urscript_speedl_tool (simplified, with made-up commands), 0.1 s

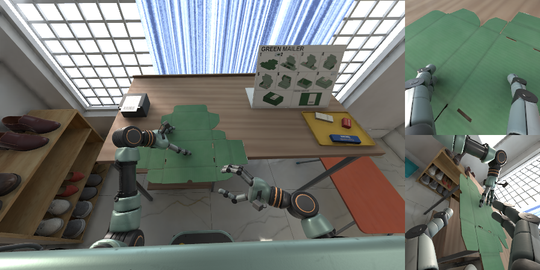R 76 512 196, -92 15 37, 9 -82 56, 72, tips 0 -45 145, 12 44 147, -12 44 147. L -104 541 391, 57 69 44, 57 5 -82, 126, tips 0 75 145, 12 -74 147, -12 -75 146. Base. Head -2 52. Camera 1341, 0 79 62, 100 0 0

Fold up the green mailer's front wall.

right: speedl(in_tool([-0.043, -0.051, 0.074, -0.49, 0.25, -0.49]), a=5)
right: rq_move(109)
right: set_thumb([0.000, 0.000, 0.000])
right: set_index([0.000, 0.000, 0.000])
right: set_middle([0.000, 0.000, 0.000])
left: speedl(in_tool([0.000, 0.000, 0.000, 0.00, 0.00, 0.00]), a=5)
left: rq_move(0)
left: set_thumb([0.000, 0.000, 0.000])
left: set_index([0.000, 0.000, 0.000])
left: set_middle([0.000, 0.000, 0.000])
set_base([0.000, 0.000, 0.00])
set_head([0.00, 0.00])
